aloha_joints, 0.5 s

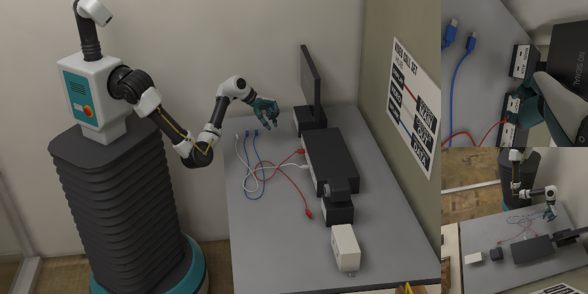R joints 12 30 114 -3 -96 -13, 428 -467 110, -19 -61 -77, 98 -5 -21, 16, tips 15 25 124, 15 68 126, 7 43 74, -10 40 66, -21 39 59. Torso joints 319. Base. Camera -962 -1409 1192, 62 54 -57, 61 -79 -10
[0.211, 0.532, 1.997, -0.045, -1.677, -0.218, 0.16, 0.015, 0.025, 0.124, 0.015, 0.068, 0.126, 0.007, 0.043, 0.074, -0.010, 0.040, 0.066, -0.021, 0.039, 0.059, 0.319, 0.000, 0.000, 0.000]

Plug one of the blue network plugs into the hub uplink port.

[0.028, 0.648, 2.125, 0.088, -1.452, 0.529, 0.16, 0.015, 0.025, 0.124, 0.015, 0.069, 0.126, 0.006, 0.043, 0.074, -0.010, 0.040, 0.066, -0.021, 0.039, 0.059, 0.319, 0.000, 0.000, 0.000]
